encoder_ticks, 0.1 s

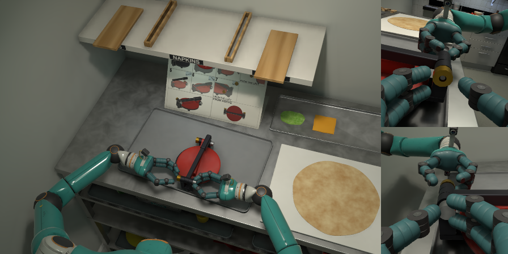R joints 49 40 -39 84 135 -55 7, 485 2 72, -4 99 -10, 100 4 0, 6, tips 0 -12 144, 12 10 146, -12 11 146. L joints 46 50 -35 83 140 -64 13, 486 96 73, -3 -99 -15, -99 1 15, 28, tips 0 23 146, 12 -22 147, -12 -22 147. Torso joints 473. Base. Camera -219 -333 1374, 56 27 -78, 34 -94 -7
2610,2500,1607,2999,3583,1424,2128,6,0,-12,144,12,10,146,-12,11,146,2567,2620,1655,2996,3638,1325,2197,28,0,23,146,12,-22,147,-12,-22,147,473,0,0,2048

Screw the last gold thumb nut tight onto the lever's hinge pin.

2615,2498,1603,2995,3581,1421,2130,0,0,9,133,12,5,145,-12,-3,139,2564,2615,1652,3007,3631,1348,2209,28,0,23,146,12,-22,147,-12,-22,147,473,0,0,2048
